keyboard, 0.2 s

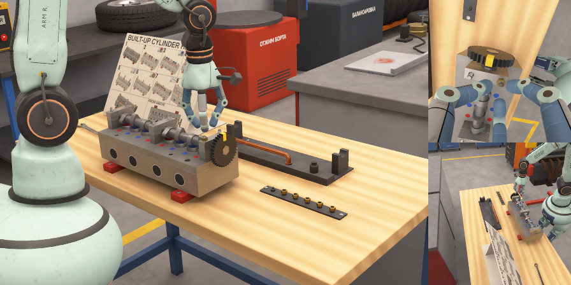R -50 463 1250, 1 100 1, -87 1 -49, 22, tips 0 -19 147, 16 10 147, -17 10 147. Base. Camera 655, -2 38 92, 100 6 0

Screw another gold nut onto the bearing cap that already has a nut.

> d25 r17 s3 q16
